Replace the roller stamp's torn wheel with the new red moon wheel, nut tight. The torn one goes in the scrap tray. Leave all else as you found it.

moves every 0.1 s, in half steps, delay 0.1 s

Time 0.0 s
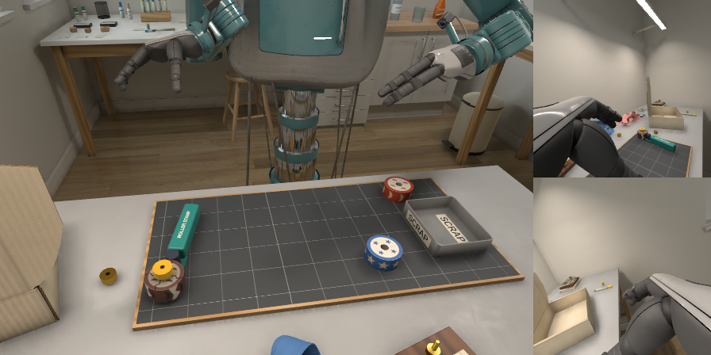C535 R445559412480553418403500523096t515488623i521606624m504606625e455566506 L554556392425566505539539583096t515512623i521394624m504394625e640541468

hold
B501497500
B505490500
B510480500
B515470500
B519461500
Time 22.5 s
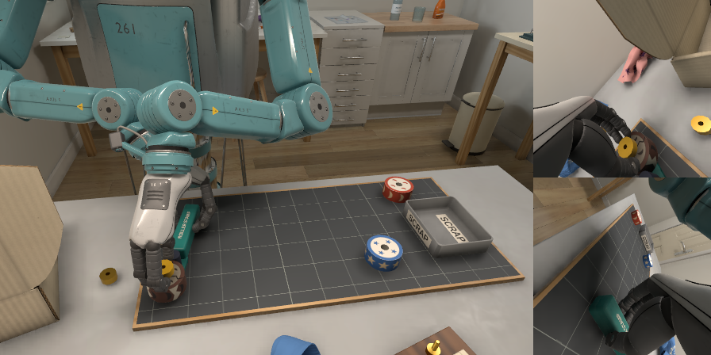C535 R467604365499590456600499494021t514528624i521563625m503564624e375555403 L465597333501600500513500599031t514477624i524430625m506430625e518570404

L503500497501620502500
L503500497501618502500
L504500495501618502500
L502502494501618502500
L500500494501620502500
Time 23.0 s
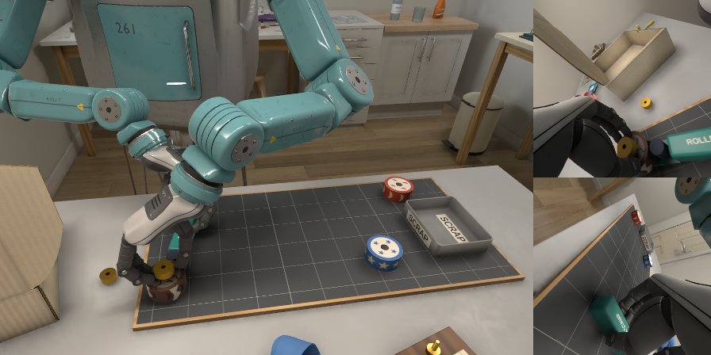C535 R467604365499590456600499494021t514528624i521563625m503564624e375555403 L466597334501600500594499535032t514477624i524430625m506429625e533557396

L499500496500620500500t501499500i500502500m501501500
L499500496500618500500t501496500i500505500m501507500
L499500498500614500500m500509500
L501500498500582500500i500505500m500504500
L501500498500540500500t500502500i500505500m500504500
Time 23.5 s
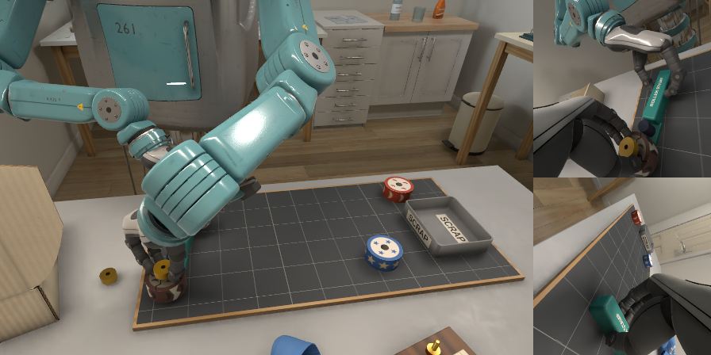C535 R467604365499590456600499494021t514528624i521563625m503564624e375555403 L465597333500600500577500437024t516475624i524434625m506436625e512544379

Lt500497500i500501500m500500499
L501502496501498498500t501487497i499505498m500505498
L501504496501466498500t502476493i499508497m499509496
L501504496500426500500t502475492i498510496m499510496
L502502499500398500500t502476492i498511496m499511496
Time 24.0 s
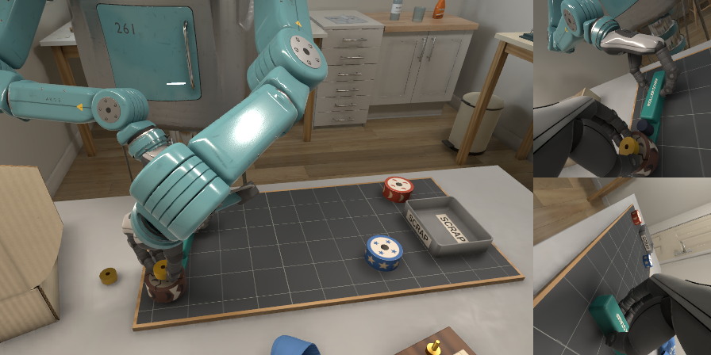C535 R467604365499590457600499494021t514528624i521563625m503564624e375555403 L465597333501600499582499442019t516472624i524437625m506438624e509542378

L502502499500386500500i498512496
L502502499499380502500
L500504500499380502500e558552572
L500504500499382502500e524552566
L500504500499382502500
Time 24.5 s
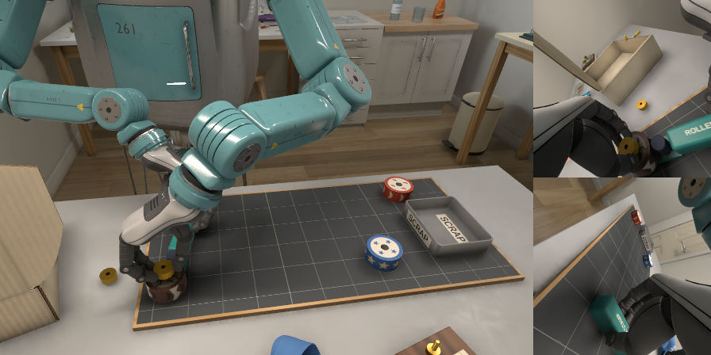C535 R467604365499590457600499494021t514528624i521563625m503564624e375555403 L465597333501600500591499541019t514472624i523437625m506438624e531556394

L500504500499382502500
L498504499500380500500
L499504498500378500500
L499504498500376500500
L500504500500376500500t503484496i499508498m500507498e389520494
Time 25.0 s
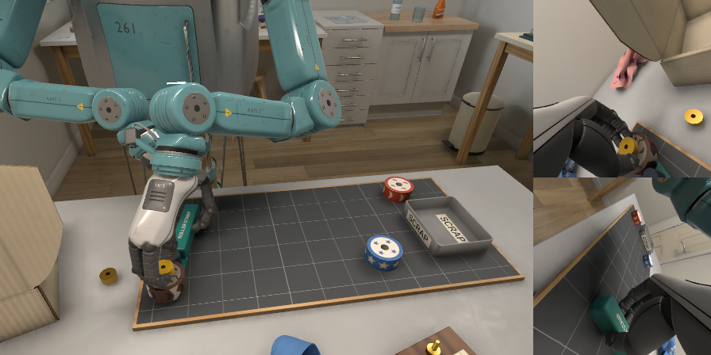C535 R467604365499590456600499494021t514528624i521563625m503564624e375555403 L465597333500600500506500600019t514471624i524437625m506438624e522569404

L499504498501376498500t501496499i500502499m500502499
L498502499501392498500t500501500i500499500m500499500
L498502499499436498500t500501500i500498500m500498500
Lt500501500i500498500m500498500
L500504500501496498500t500502500i500498500m500499500
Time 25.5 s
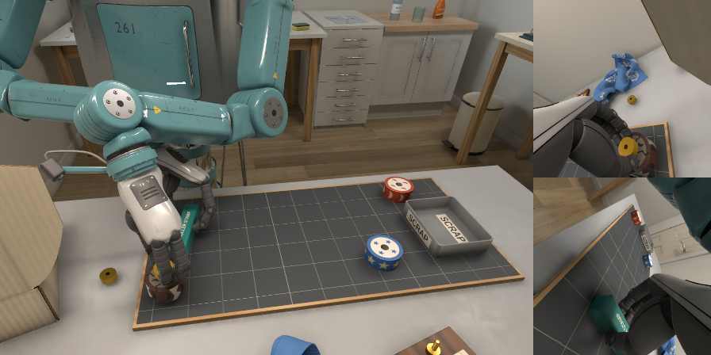C535 R467604365499590456600499494021t514528624i521563625m503564624e375555403 L465597333499600499429500571023t514473624i524435625m506435625e497570402

Lt500504500i500496500m500497500
L501504498502500499500t500503500
Li500498500m500498499
Lt501501500m500498500
L501500496500514500500i500499500
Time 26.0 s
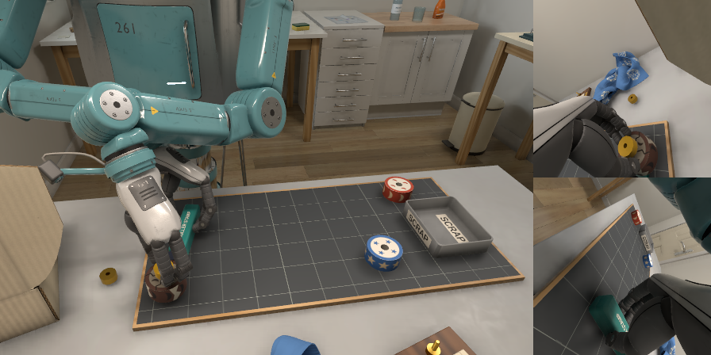C535 R467604365499590456600499494021t514528624i521563625m503564624e375555403 L465597333500600500429500570030t514476624i524431625m506432624e496570402

L503500497500560500500m500498501e563508506
L503502497502602501500
L503502497502620501500i500499500m501499500
L501502498500622500500e615482505
L501500498499622502500
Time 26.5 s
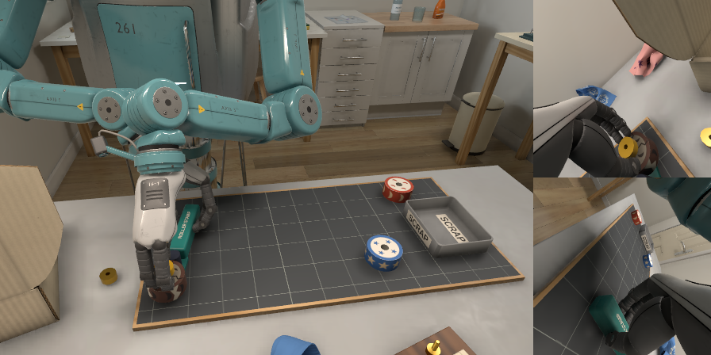C535 R467604365499590456600499494021t514528624i521563625m503564624e375555403 L465597333501600500493500600032t515477624i524430625m506430625e513571404

L502500499501622502500
L503500497501620502500
L501500496501618502500
L501500496501616502500
L501500496501618502500
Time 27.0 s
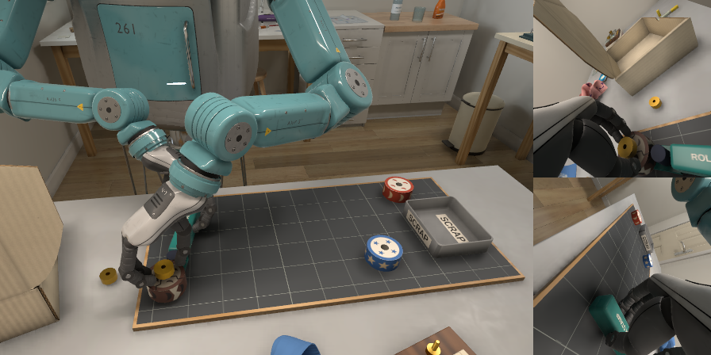C535 R467604365499590456600499494021t514528624i521563625m503564624e375555403 L465597334501600500585499552032t515477624i524430625m507430625e533559398

L499500496501620502500
L499500496499620502500t501498500i500502500m500502500
L499500496500618500500t501493500i500507500m500504500
L501500496500612500500t500491500i500504500
L501500498500578500500t500497500i500504500m500504500
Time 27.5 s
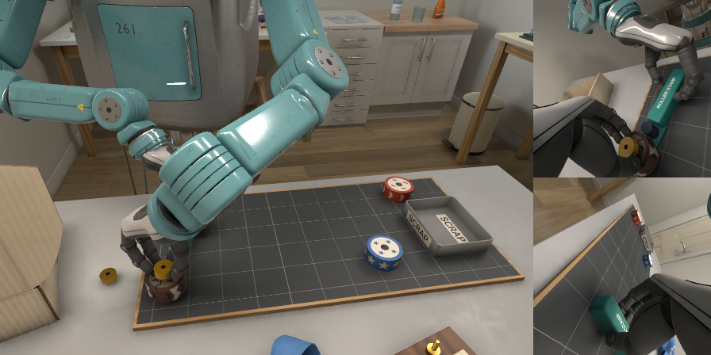C535 R467604365499590456600499494021t514528624i521563625m503564624e375555403 L465597333500600500586500449026t515474624i524434625m507432625e518546382

L501500498500536500500t500503500i500504500m500504500
Lm500504500
L501504498501496498500t499496499i499500500m499500500
L501506496499462498500t500488498i499502499m499502499
L503506497499422498500t501485497i499503499m500503498
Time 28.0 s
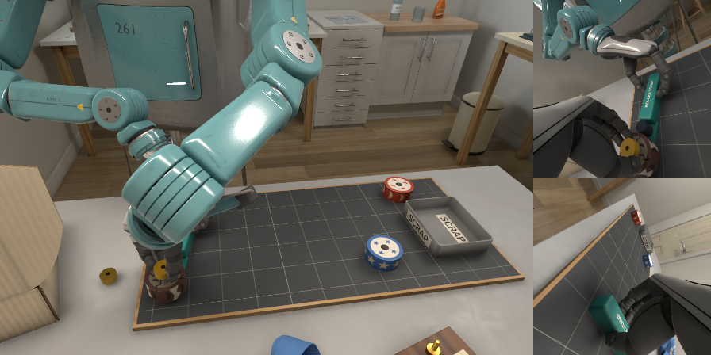C535 R467604365499590456600499494021t514528624i521564625m503564624e375555403 L465596333500600500574500432023t515474624i524437625m506436625e507540377

L503504497500396500500i499505498m500504498
L502504499499384502500t502486497i499507498m500506498
L501504498499380502500t503484495i499508497m500508497
L500502500499380502500t503481494i499509497m500509496e552552572
L501504498499382502500t504478492i498511496m499511495
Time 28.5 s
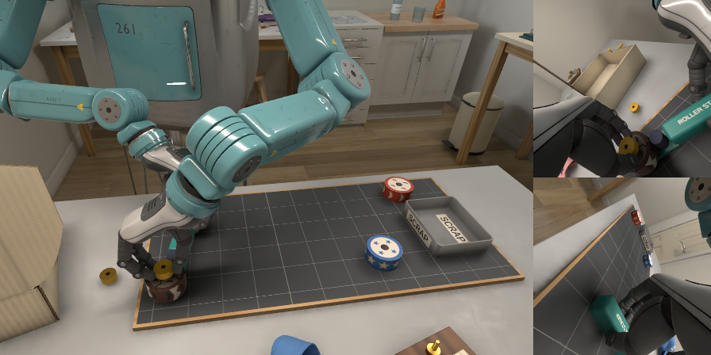C535 R467604365499590456600499494021t514528624i521563625m503564624e375555403 L466597333502600500597498523019t514471624i524437625m506436625e530553391

L501504498499382504500t504477492e496554555
L501502498499382502500t505477492
L499502498499378502500
L499502496498376499500i498512496
L501502496498376499500
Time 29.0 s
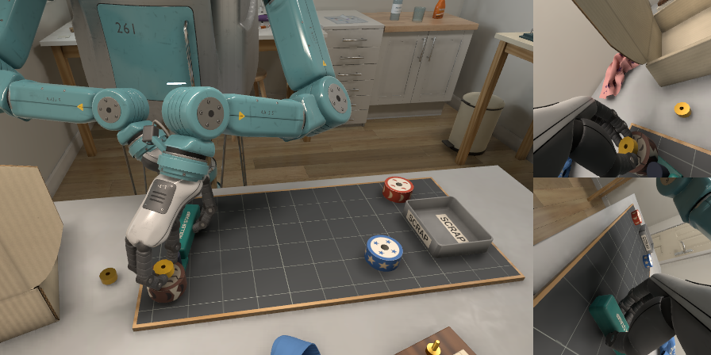C535 R467604365499590456600499494021t514528624i521563625m503564624e375555403 L465597333500600501526499597018t514470624i524437625m505436624e526567403

L501502496498376499500t503486496i499507498m500506498e390516492
L501502496498374499500t500497500i500501500m500501500
L501502498499394498500t500501500i500499500m500499500
L499502498501440498500t500501500i500498500m500498500e442488485
L501502498501496498500t501501500i500498500m500498500
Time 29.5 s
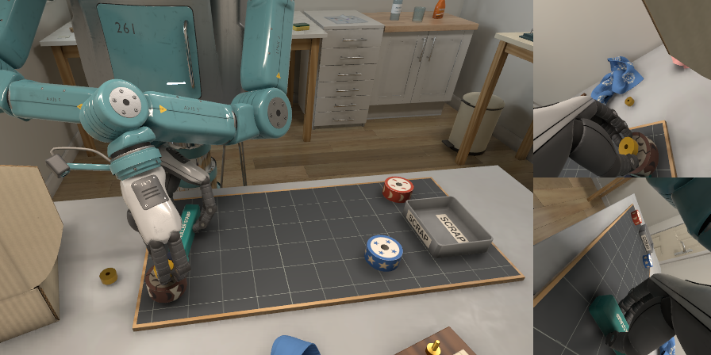C535 R467604365499590456600499494021t514528624i521564625m503564624e375555403 L465597333500600500431500573022t514472624i524435625m505435625e499570402

L502502499501560498500t500502500i500497500m500498500
L502502499500604500500t500503500i500497500m500497500
L502502499500620500500i500499500m500498500e619496513
L501502498500624500500t500502499
L499502498502624501500t500502500i500499500
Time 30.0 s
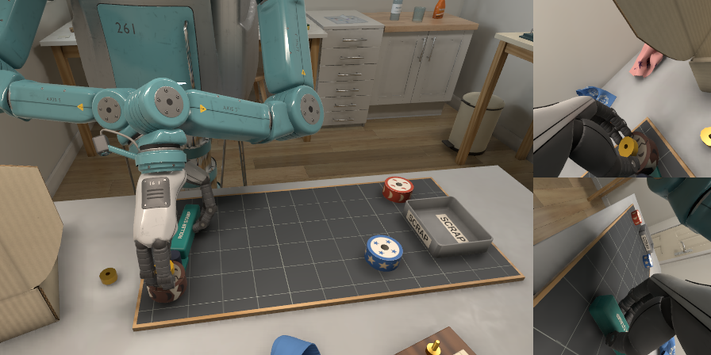C535 R468604365499590456600499494021t514528624i521563625m503564624e375555403 L466597333501600500494500600028t514475624i524432625m505431625e514571404

L501500498502624501500t501501500i500498500m501499500
L503500497501620502500
L503500497501618502500
L502500494501618502500m501499500
L502500494501618502500i500499500
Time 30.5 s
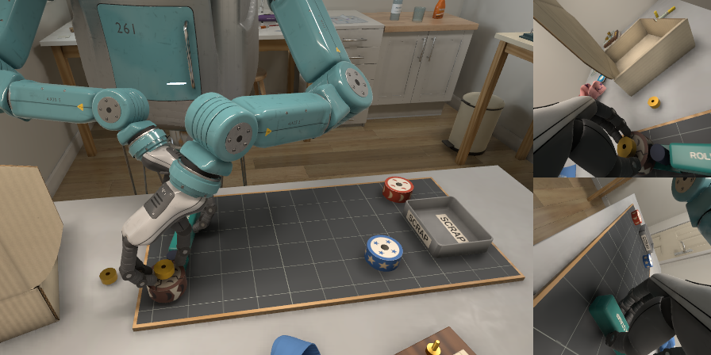C535 R468604365499590456600499494021t514528624i521563625m503564624e375555403 L466597334502600500586498550031t515476624i524431625m506431625e533559398

L499500496501620502500
L499500496499620502500t500497500i500502500m500503500
L499500496499618502500t500496500i500508500m500504500
L501500498500610500500t500496500
L501498498500574500500t500496500i500503500m500504500
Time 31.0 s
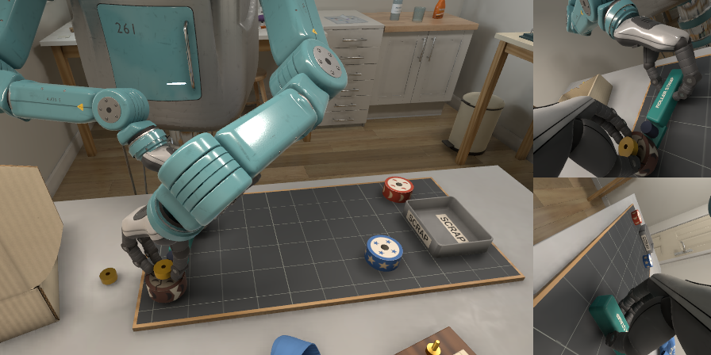C535 R468604364499590456600499494021t514528624i521563625m503564624e375555403 L465597333500600499585500448025t515474624i524434625m507433625e517546382

L501500498501532498500t500501500i500499500m500504500
Lm500504500
L501504496500494500500t500496499i499502500m500501500
L501504496500458500500t501487497i499506499m499504498
L503504497500418500500
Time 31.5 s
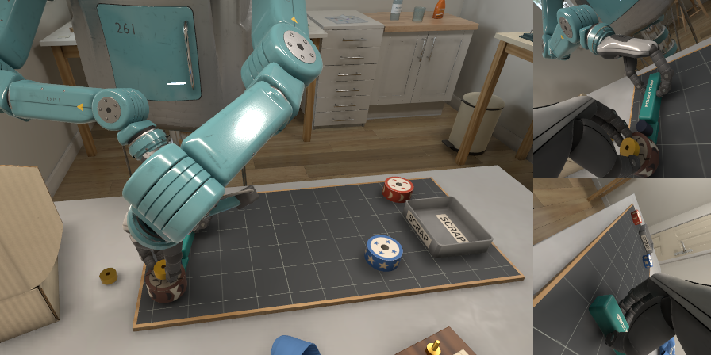C535 R467604364499590456600499494021t514528624i521564625m503564624e375555403 L465597333500600500574500433023t515474624i524435625m507436625e507540377

L502504499500394500500t501487497i499506498
L502502499500384500500t503486497i499508498m500504499
L501502498499380502500t504484496m500505498
L500502500499380502500t505482494i498510497m500507497e550552569
L500504500499382502500t505478493i498512496m500509496
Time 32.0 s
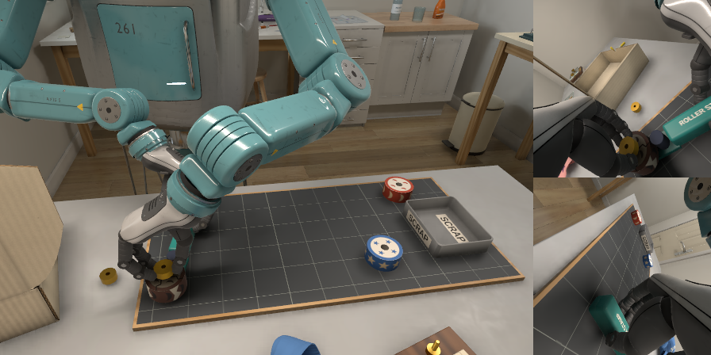C535 R468604365499590456600499494021t514528624i521563625m503564624e375555403 L466597333501600500597499525019t513470624i524436625m506437624e530554391

L498504499499382502500t505477492i498513496e492554554
L498502499499382502500
L499502498499380502500t506478492
L499502498498378499500t507478492
L499502498498376499500
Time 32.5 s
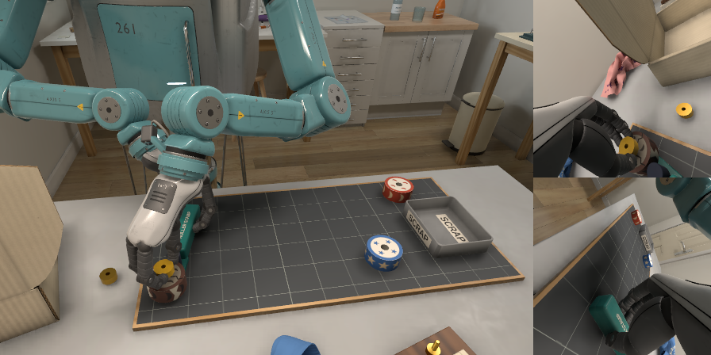C535 R468604364499590456600499494021t514528624i521564625m503564624e375555403 L466597333500600500524500597018t513470624i525437625m506437624e526567403

L499502498500376500500t504487497i498507498m500505498e388514490
L499502498500376500500t500499500i500501500m500501500
L499502498499398498500t499501500i500499500m500499500
L498502499501446496500t500501500i500498500m500498500
L498502499501482498500t501501500i500498500m500498500
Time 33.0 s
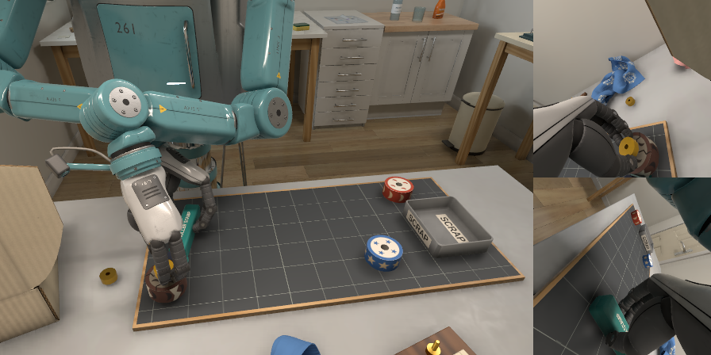C535 R468604364499590456600499494021t514528624i521564625m503564624e375555403 L465596333499600499431500572021t512472624i525435626m507436625e499570402

Lt501502500i500497500m500498500
Lt502505500i500495500m500495500
Lt502504500m500494500
Li499497500m500496500
L501502496500524500500m500499500e527502500
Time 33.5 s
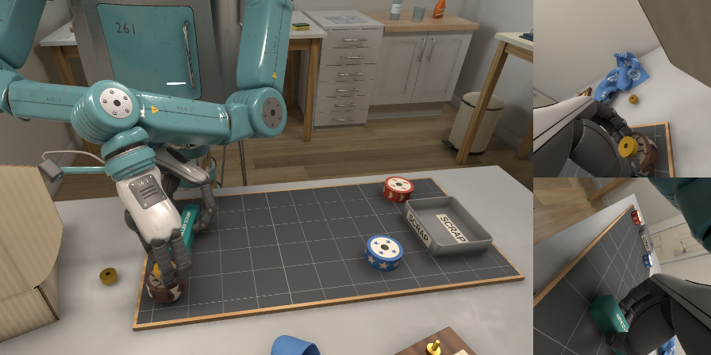C535 R468604364499590456600499494021t514528624i521564625m503564624e375555403 L465596333500600499429501570031t514476624i525430625m507430625e496570402

L504502495502570501500t501500500
L505504497502606499500
L502502499500620500500m500500501e617494512
L501502498500624500500
L501500498502624501500
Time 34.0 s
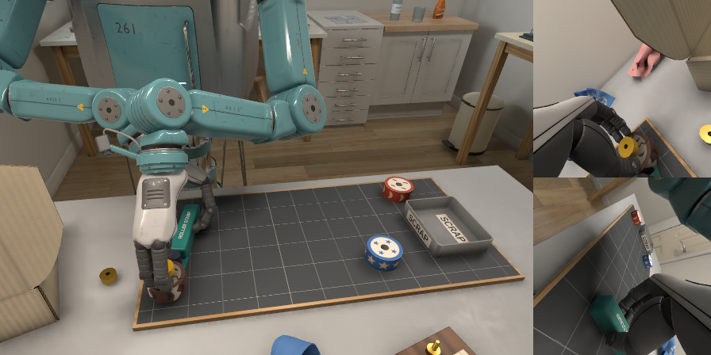C535 R468604364499590456600499494021t514528624i521564625m503564624e375555403 L466597333501600500498500600032t515476624i524430625m507429625e515570404

L501500498501622502500
L501500496501618502500
L501500496501616502500
L502500494501616502500
L502500494501618502500
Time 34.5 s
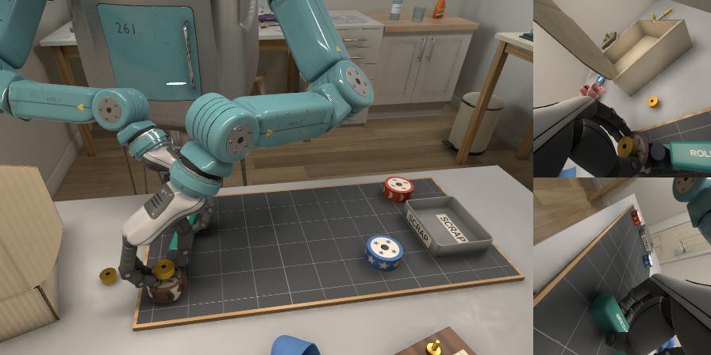C535 R468604364499590456600499494021t514528624i521564625m503564624e375555403 L466597334502600500587499548032t515476624i524430625m507429626e533558398

L499498496501620502500
L499498498501620502500t500497501i500504500m500505500
L499500498499618502500t500496501i500505500m500506500
L499500498500606500500t500496500i500505500m500506500
L501500498501570498500t500494500i500506500m500506500
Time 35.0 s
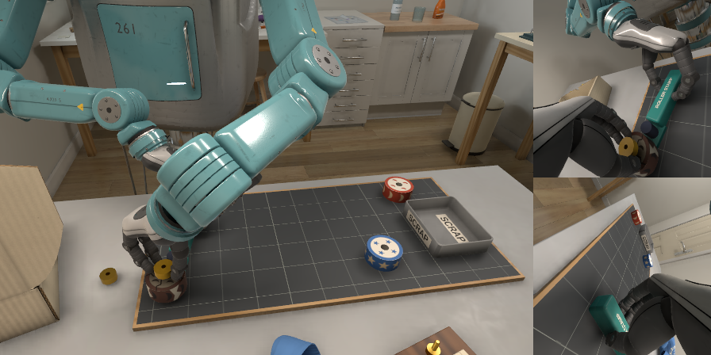C535 R468604364499590456600499494021t514528624i521564625m503564624e375555403 L465597333500600500584500446026t515474625i524433626m507434626e517546381

L501500498501530498500t500496499i500501500m500502499
Lt501488497i499504499m500504498
L501504496498492499500t502479493i499508497m499508496
L501504496500454500500t502473490i498511496m499511495
L501502498500416500500
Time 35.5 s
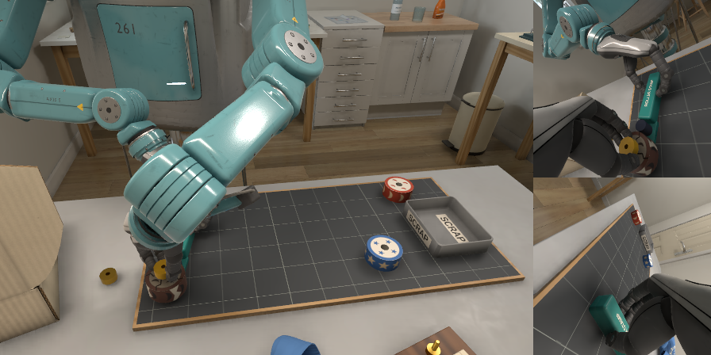C535 R468604364499590456600499494021t514528624i521564625m503564624e375555403 L466596333500600499572500431020t516472624i523436625m507436625e507540377

L501502498500392500500t502474491i498512496m499512495
L501502498500382500500
L501502498499380502500
L500502500499382502500e545552568
L499502498499384502500
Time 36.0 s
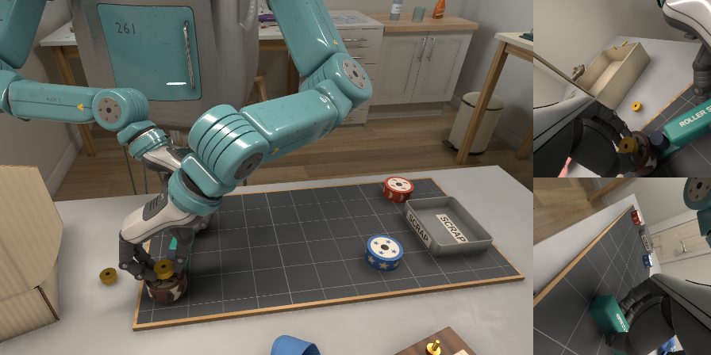C535 R468604364499590456600499494021t514528624i521564625m503564624e375555403 L466597333501600499596499528019t515470624i523436625m505437625e530554392

L499502498499382502500e490552549
L499502498499382502500
L499504498499380502500
L499502496500376500500
L499502496500376500500
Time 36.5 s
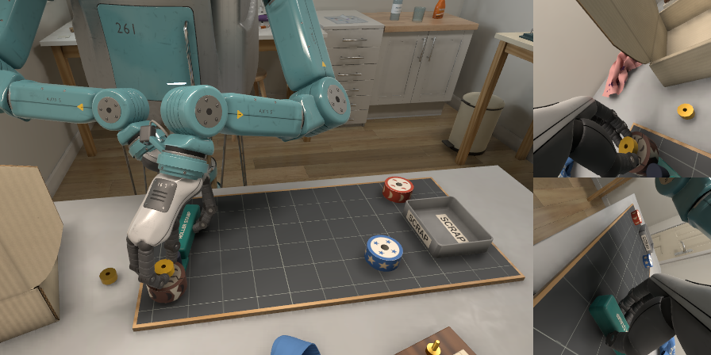C535 R468604364499590456600499494021t514528624i521564625m503564624e375555403 L466597333500600499522501598018t515470624i523436625m505438625e526567404

L499504496500376500500t501487496i499506498m500506498e388510485
L501502496502376499500t500499500i500499500m500499500
L501502498502402499500t500501500
L498502499501450496500i500497500m500498500
L501502498501512498500t501501500i500497500m500498500
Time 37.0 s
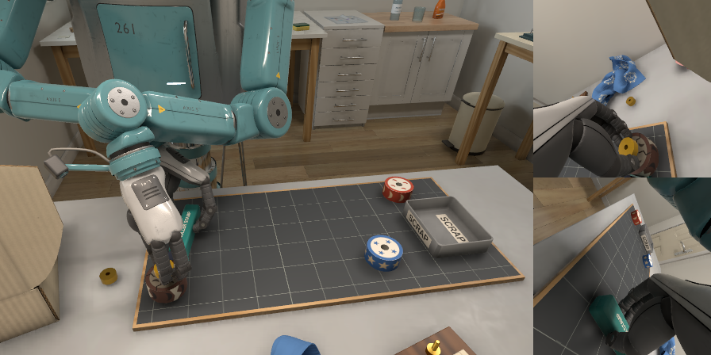C535 R468604364499590456600498494021t514528624i521564625m503565624e375555403 L466596333499600499430500572023t514473625i523436625m505436625e499570402

L501502498501572498500t501502500i500497500m500497500e572508509
L501502498501608498500t501504499i500496500m500495500
L500502500502622499500
L500504500502624501500t500502500m501497500
L501502498502624501500
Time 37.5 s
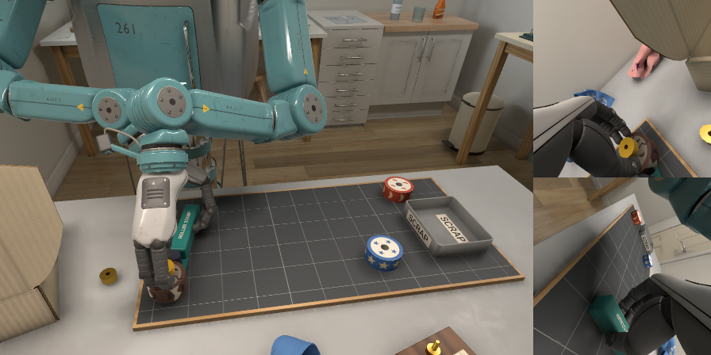C535 R468604364499590456600499494021t514528624i521564625m503564624e375555403 L466597333501600500499500600031t515477624i523431625m505431625e515570403

L501500498502624501500
L501500498501622502500
L501500498501618502500
L501500496501616502500
L499500496501618502500
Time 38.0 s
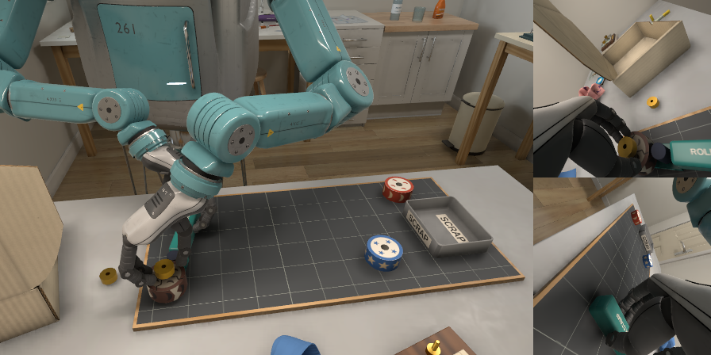C535 R468604364499590456600499494021t514528624i521564625m503564624e375555403 L466597333502600499588499547032t515477624i523430625m506430625e533558398

L499500496502622501500
L499500496502620501500t500494500i501503500m500504500
L499500498502616501500i501508500
L501500498500604500500t500494500i500503500m500504500
L501498498500566500500t500498500i500504500m500504500
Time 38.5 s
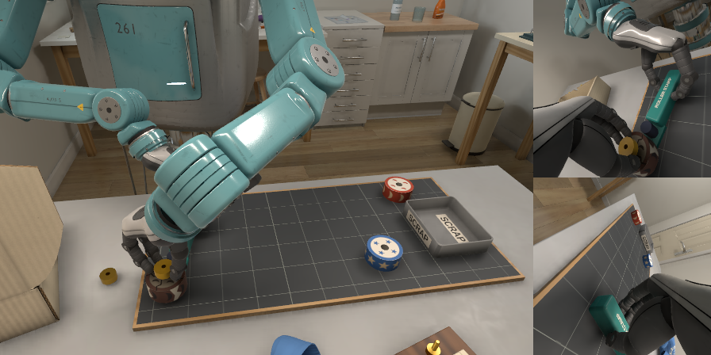C535 R468604364499590456600499494021t514528624i521564625m503564624e375555403 L465597333500600500584500445024t515473625i524435625m506433625e516545381

L501500498500528500500t500500499i500503500m500504500
Lt500497499i500499500m500499500
L501504498499488498500t500487497i499503499m500503499
L501504496501450498500t501477493i498507497m500507496
L501502498500414500500t502473490i498511496m499511495
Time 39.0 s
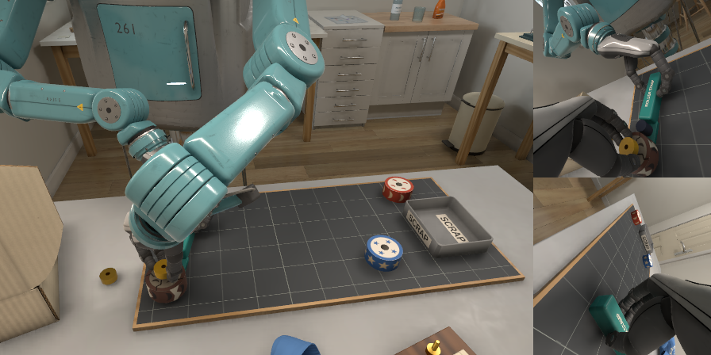C535 R468604364499590456600499494021t514528624i521564625m503564624e375555403 L466596333501600499576499435021t516472624i524436625m506436625e508540377

L501502498500390500500t503475491
L501502498499382502500i499511497m499511496
L499502498499380502500
L499502498499382502500e543550565
L499502498499384502500
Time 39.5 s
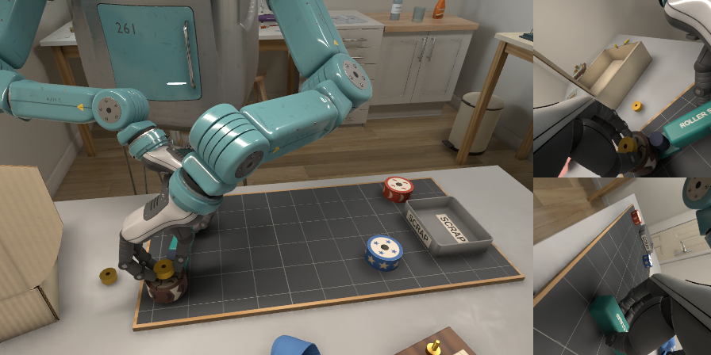C535 R468604364499590456600499494021t514528624i521564625m503564624e375555403 L466597333501600500595499530018t516470624i524437625m506436625e531554392

L499502498499384502500e486552548
L499502498499382502500
L499502496499378502500
L499502496500376500500
L499502496502376501500t502477492i498510497
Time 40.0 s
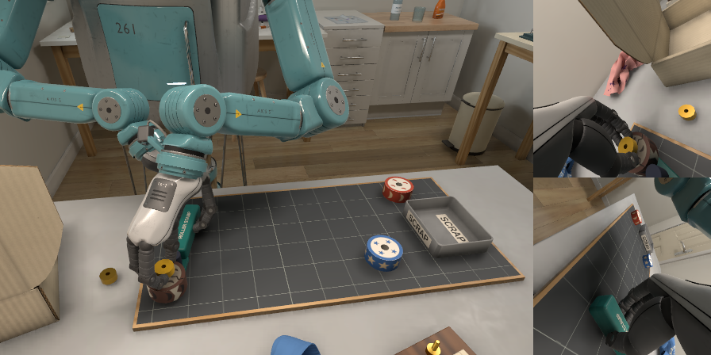C535 R468604364499590456600499494021t514528624i521564625m503564624e375555403 L466596333500600499519501598018t515470624i524437625m506436625e525568404

L501502496502376499500t501489497i499505499m500505498e390506484
L501502496501376498500t501500500i500499500m500499500
L501502498501408496500t500501500i500499500
L498502499501456498500t500501500i500498500m500498500
L500502500501488498500t500501500i500498500m500498500
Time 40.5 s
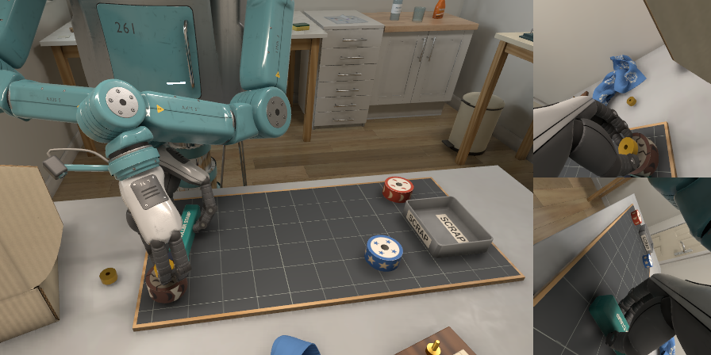C535 R468604364499590456600498494021t514528624i521564625m503565624e375555403 L466596333500600499430500572022t515472624i524436625m506434625e498570402

Lt501503500i500496500m500497500
Lt501504500i500495500m500496500
Lt500503500m500498500
Li500498500m500499500
L501502496502532501500m500499500
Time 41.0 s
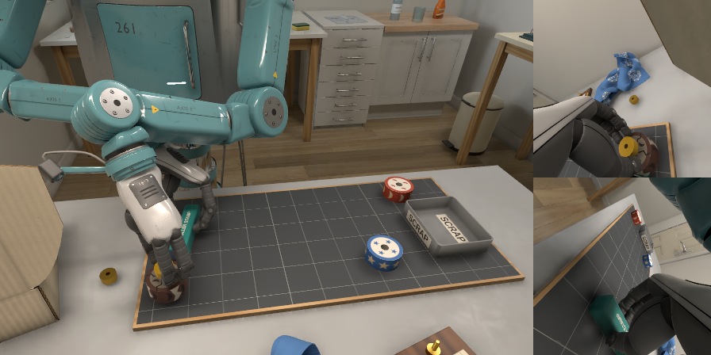C535 R468604364499590456600499494021t514528624i521564625m503564624e375555403 L466596333500600499429501570030t515476624i524431625m506431625e497569401

L501504496502580501500i500499500e581510509
L502504499500612500500
L502502499500620500500
L501500498502622501500
L499500498502624501500e601456490
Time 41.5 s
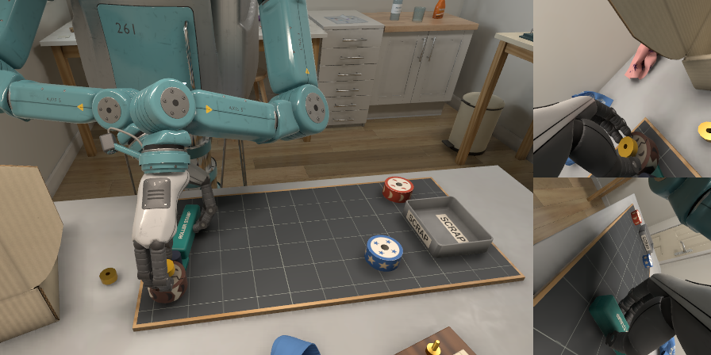C535 R468604364499590456600499494021t514528624i521564625m503565624e375555403 L466597333501600500502500600032t515476624i524430625m506430625e516570403

L501500498501622502500
L502502499501618502500
L501500496501616502500
L502500494501616502500
L502500494501618502500
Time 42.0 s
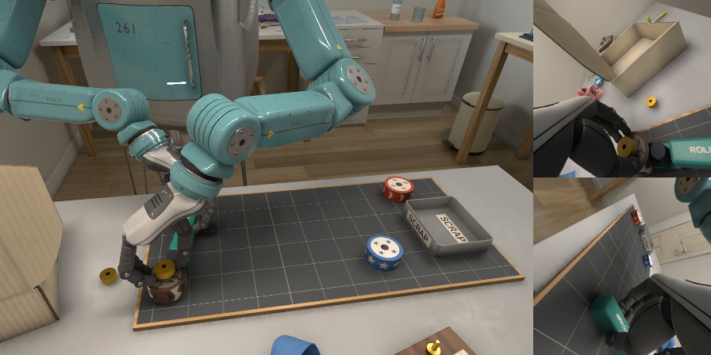C535 R468604364499590456600499494021t514528624i521564625m503565624e375555403 L466597333502600500590499545032t515476624i524430625m506430625e534557397

L499500496501620502500
L499498498501620502500t500495500i500504500m501504500
L499500498500616500500i500509500
L501500498500600500500t500495500i500504500m500504500
L501500498500562500500t500499500i500504500m500504500
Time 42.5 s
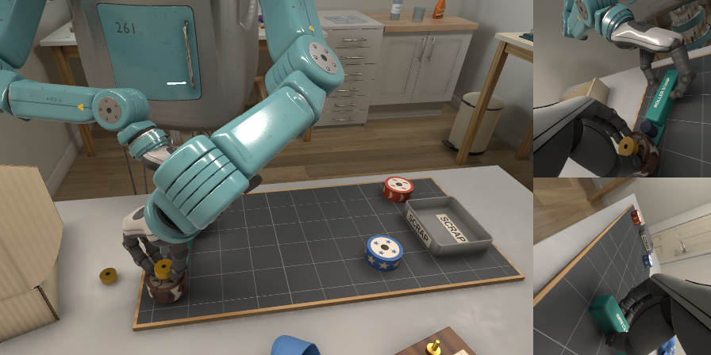C535 R468604364499590456600499494021t514528624i521564625m503564624e375555403 L466597333500600500583500444024t515473624i524435625m507433625e516545380

L501500498501524498500t500501500i499499500m500504500
Lm500504500
L501504498499486498500t500491498i499503499m500502499
L501504496498446499500t501481495i499508498m499505498
L503504497500408500500t501482495i499507498
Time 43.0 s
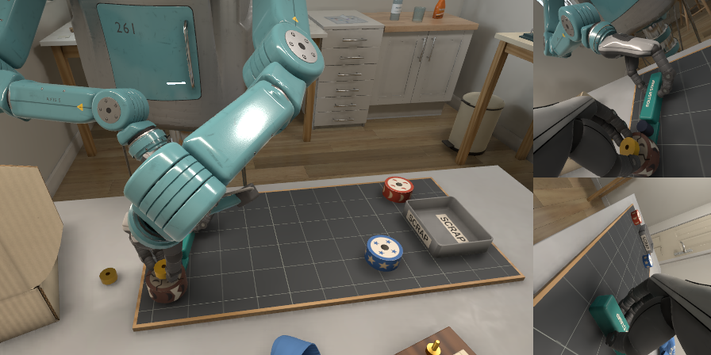C535 R468604364499590456600498494021t514528624i521564625m503565624e375555403 L465596333501600499576499436022t515473624i524436625m507437625e508540377

L502502499499390502500t502483495i499507498m500505498
L501502498499384502500t504482494i499510497m500506497
L501502498501384502500t505480494i498511497m500507497
L500502500501386502500t505476492i498513496m500509496
L498502499499388502500
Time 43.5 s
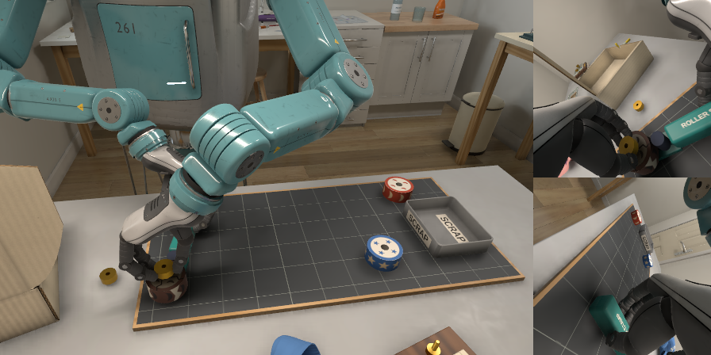C535 R468604364499590456600499494021t514528624i521564625m503564624e375555403 L466597333501600500595499530018t514470624i524436625m506437624e531554392

L498502499499388502500t505476491i498514495m499510496
L498502499499386502500m499510496
L499502498499382502500
L499502498500380500500
L499500498502380501500t507475491i497514496
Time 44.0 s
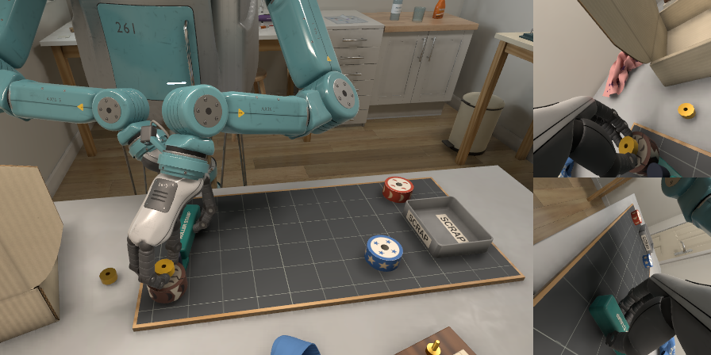C535 R468604364499590456600499494021t514528624i521564625m503564624e375555403 L466596333500600499522501598018t514470624i525436625m506438624e529564402

L499498498502380501500
L499498498501384498500
L497498497501420498500
L497498497501466498500
hold
